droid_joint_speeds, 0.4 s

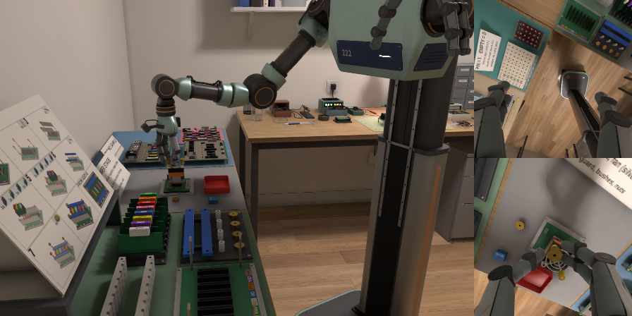R joints 33 16 69 14 -102 74, 576 -361 110, 0 0 -100, 19 -98 0, 25, tips 0 -22 145, 12 21 146, -12 20 146. L joints -2 146 113 -36 69 -77, 411 362 495, 0 0 -100, 0 -100 0, 126, tips 0 75 145, 12 -74 147, -12 -74 147. Torso joints 806. Base. Camera 948 782 526, -45 -83 -33, -88 48 0

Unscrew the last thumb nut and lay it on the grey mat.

[0.02, 0.00, -0.03, 0.00, 0.02, 2.13, 0.80, 0.000, 0.000, 0.000, 0.000, 0.000, 0.000, 0.000, 0.000, 0.000, 0.00, 0.00, 0.00, 0.00, 0.00, 0.00, 0.00, 0.000, 0.000, 0.000, 0.000, 0.000, 0.000, 0.000, 0.000, 0.000, 0.000, 0.000, 0.000, 0.000]
